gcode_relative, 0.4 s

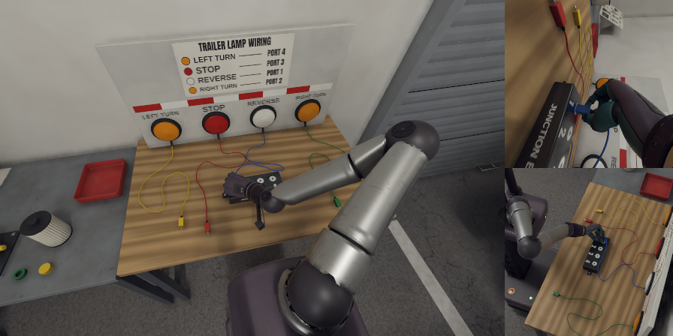R 487 103 72, 77 -11 -63, 21 97 8, 3, tips 14 35 124, 16 61 125, 7 45 63, -10 43 56, -22 42 51. Base. Camera 15 138 758, 60 -13 -79, -21 -98 0

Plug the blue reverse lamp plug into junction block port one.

G91 G1 X0.0 Y0.0 Z0.0 A0.0 B0.0 C0.0 S3.8
M100 (thumb) -5.7 -37.4 18.2
M100 (index) -6.7 38.3 20.1
